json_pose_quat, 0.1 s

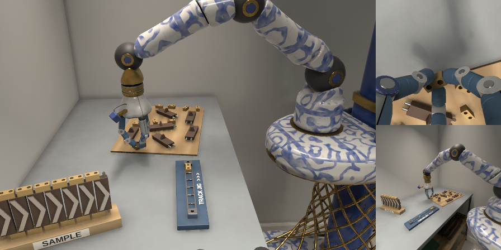R 617 -35 908, -3 1 -100, 34 -94 -2, 14, tips 0 -14 147, 13 7 146, -13 8 147. Base. Camera 678 843 1375, -21 -88 -43, -97 24 -1
{"arm": {"position": [0.617, -0.035, 0.908], "rotation": [0.010, -0.985, -0.174, 0.014], "gripper": 0.014, "thumb": [0.000, -0.014, 0.147], "index": [0.013, 0.007, 0.146], "middle": [-0.013, 0.008, 0.147]}, "base": [0.000, 0.000, 0.000]}

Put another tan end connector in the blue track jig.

{"arm": {"position": [0.590, 0.004, 0.912], "rotation": [0.026, -0.933, -0.359, 0.021], "gripper": 0.000, "thumb": [0.000, -0.009, 0.144], "index": [0.008, 0.004, 0.144], "middle": [-0.007, 0.003, 0.144]}}
